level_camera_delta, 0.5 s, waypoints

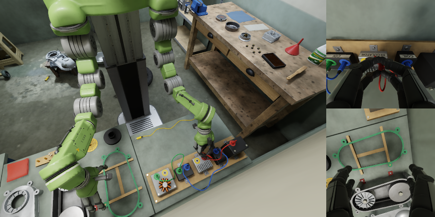R -235 670 63, 8 100 -5, 17 -6 -98, 126, tips 18 -74 147, 18 74 147, -18 74 147, -18 -74 147. L 236 753 234, 17 91 -39, 92 0 39, 0, tips 18 3 145, 18 -5 146, -18 -8 146, -18 8 147. Base. Camera 830, 2 83 56, 100 -3 0

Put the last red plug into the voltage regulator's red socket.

R500500500 L500509501500500500500t500466473i500547456m500549456r500449454 B500500500
